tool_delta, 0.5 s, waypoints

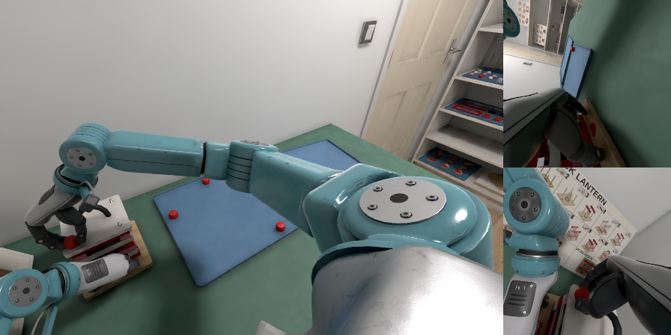R -369 415 305, 1 100 0, -97 1 -25, 19, tips 14 30 124, 24 63 125, 6 64 125. L -313 535 297, -28 86 43, -82 2 -58, 45, tips 10 -5 124, 13 -88 125, 6 -43 73. Base. Head -59 37. Camera 559, 0 60 80, 100 0 0

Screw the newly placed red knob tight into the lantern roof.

R500501501500500621485t502511497i499495499m500494498 L506503508499502501501t505499501i502501500m500500499 B500499500 E501500
